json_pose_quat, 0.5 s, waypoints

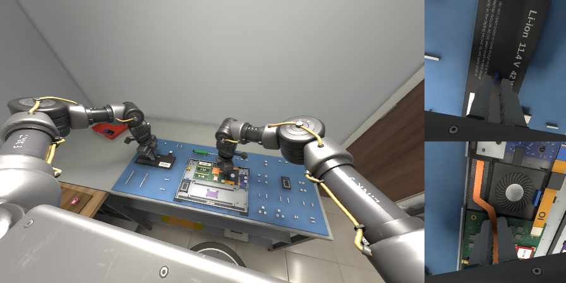R 516 50 39, 0 -1 -100, -90 -44 0, 8. L 497 445 57, 0 0 -100, 100 4 0, 13. Base. Head 14 48. Camera 127 19 692, 65 16 -74, 24 -97 0
{"right": {"position": [0.516, 0.050, 0.039], "rotation": [0.003, 0.849, -0.529, 0.001], "gripper": 0.008}, "left": {"position": [0.497, 0.445, 0.057], "rotation": [0.001, -0.691, -0.722, 0.002], "gripper": 0.013}, "base": [0.000, 0.000, 0.000], "head": [0.243, 0.836]}

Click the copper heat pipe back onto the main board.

{"right": {"position": [0.516, 0.049, 0.033], "rotation": [0.003, 0.848, -0.529, 0.001], "gripper": 0.000}, "left": {"rotation": [-0.002, -0.691, -0.723, 0.001]}, "head": [0.241, 0.836]}
